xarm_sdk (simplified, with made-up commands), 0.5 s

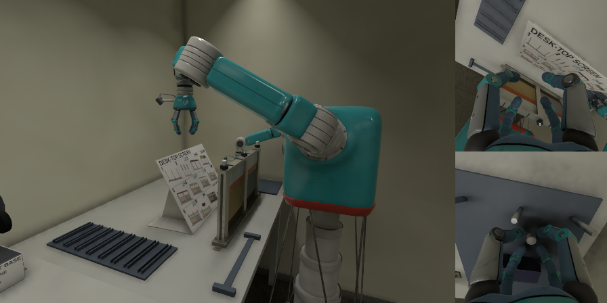R 521 -458 30, 1 1 -100, -51 -86 -1, 31, tips 0 -22 123, 22 0 123, 0 22 123, -22 0 123. L 499 152 372, -1 0 -100, 99 -11 -1, 50, tips 0 32 123, 32 0 123, 0 -32 123, -32 0 123. Base. Camera -12 900 477, 40 -89 -19, -91 -42 3
right.set_servo_cartesian([520.7, -458.4, 29.7, -179.5, -0.3, -30.7])
right.set_gripper_position(209)
right.move_thumb(0.0, -22.3, 123.0)
right.move_index(22.1, 0.0, 122.7)
right.move_middle(0.0, 22.1, 122.9)
right.move_ring(-21.9, 0.0, 122.8)
left.set_servo_cartesian([499.4, 151.5, 372.4, -179.7, 0.1, 83.8])
left.set_gripper_position(340)
left.move_thumb(0.0, 31.8, 123.3)
left.move_index(32.1, 0.0, 122.7)
left.move_middle(0.0, -32.0, 122.9)
left.move_ring(-31.9, 0.0, 122.8)
base.move(0.0, 0.0, 0.0)

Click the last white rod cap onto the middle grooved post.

right.set_servo_cartesian([520.2, -458.7, 25.9, -179.5, -0.3, -30.6])
right.set_gripper_position(191)
right.move_thumb(0.0, -18.4, 123.0)
right.move_index(18.6, 0.0, 122.6)
right.move_middle(0.0, 18.2, 123.0)
right.move_ring(-18.0, 0.0, 122.7)
left.set_servo_cartesian([499.1, 151.6, 372.6, -179.7, 0.1, 83.8])
left.set_gripper_position(337)
left.move_thumb(0.0, 31.4, 123.2)
left.move_index(32.1, 0.0, 122.6)
left.move_middle(0.0, -32.1, 122.8)
left.move_ring(-31.6, 0.0, 122.8)
base.move(0.1, 0.0, 0.0)
